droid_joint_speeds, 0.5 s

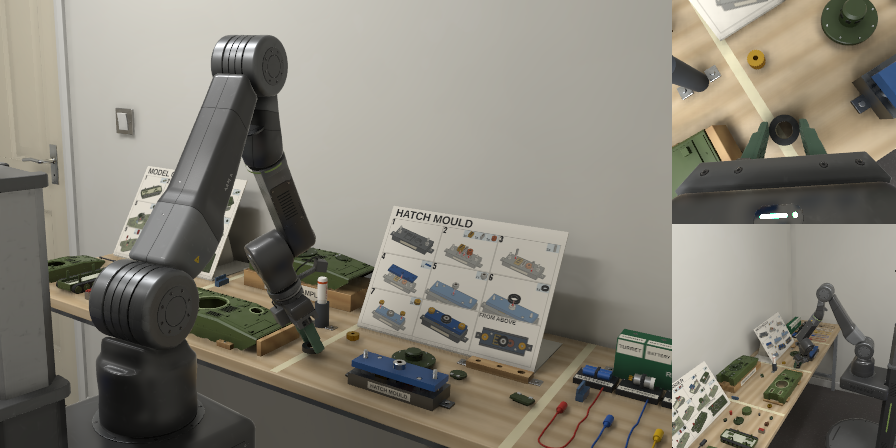R joints -12 44 104 123 -17 87, 508 74 30, 42 -16 -89, -37 -93 -1, 43. Torso joints 464. Base. Camera -489 -840 593, 74 64 -22, 66 -75 2

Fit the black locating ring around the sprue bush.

[0.28, -0.30, 0.20, -0.90, 0.42, 0.29, 0.70, 0.000, 0.000, 0.000, 0.000]
